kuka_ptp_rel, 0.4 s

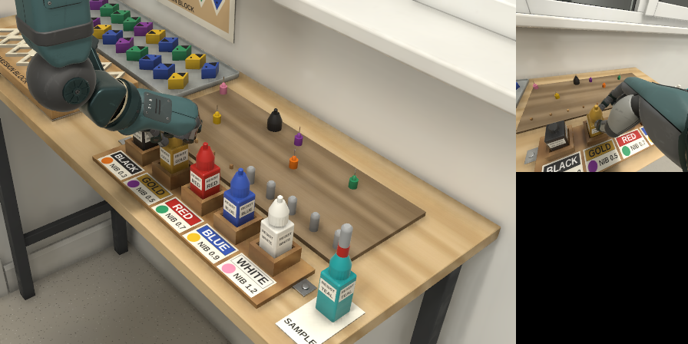R joints -7 55 125 -50 50, 559 100 88, 30 51 -81, 86 -51 0, 7, tips 7 33 122, 16 65 125, 7 45 63. Torso joints 757. Camera 208 -632 606, 46 67 -58, 84 -53 6

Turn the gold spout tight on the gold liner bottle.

PTP_REL {A1 0.10, A2 -1.05, A3 0.53, A4 0.50, A5 -0.05}
GRIP(22.7)
SET_thumb({thumb_x 7.7, thumb_y -12.9, thumb_z 2.3})
SET_index({index_x -0.2, index_y 7.8, index_z 0.8})
SET_middle({middle_x 0.0, middle_y -1.7, middle_z 7.4})
